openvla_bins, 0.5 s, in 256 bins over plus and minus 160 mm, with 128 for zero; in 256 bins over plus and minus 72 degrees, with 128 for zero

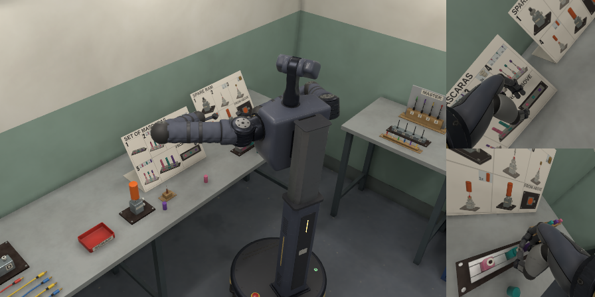R 152 -93 2511, -9 80 60, 1 -60 80, 1, tips 17 34 106, 19 57 108, 7 44 67, -10 41 59, -22 41 53. L -153 -43 2307, 1 81 59, 45 52 -72, 31, tips 15 -24 125, 24 -70 125, 7 -70 125, -10 -41 66, -22 -39 60. Base. Camera 1494, 0 -81 -59

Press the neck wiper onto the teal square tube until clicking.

128 128 128 128 128 128 21 128 122 129 127 137 130 128 128 129 128 128 129 128 128 128 128 128 128 128 128 128 82 128 128 128 128 128 128 128 128 128 128 128 128 128 128 128 128 128 128
